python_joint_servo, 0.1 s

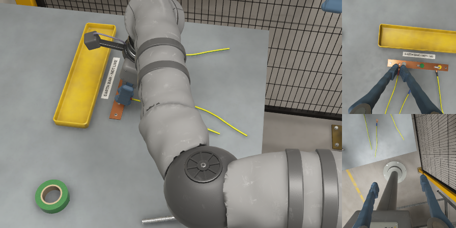R joints 105 33 -72 127 -110 129 -137, 327 -94 294, 0 0 -100, 17 -99 0, 124. L joints 83 25 -94 84 -140 91 46, 655 113 39, 31 6 -95, 18 -98 0, 5. Camera 323 575 807, 24 -50 -83, -91 -41 -2
right.servo_j([1.827, 0.577, -1.253, 2.221, -1.917, 2.243, -2.383])
right.gripper.move(0.124)
left.servo_j([1.453, 0.432, -1.645, 1.458, -2.446, 1.591, 0.807])
left.gripper.move(0.005)

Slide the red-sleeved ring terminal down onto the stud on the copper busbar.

left.servo_j([1.452, 0.426, -1.647, 1.447, -2.441, 1.594, 0.799])
left.gripper.move(0.006)
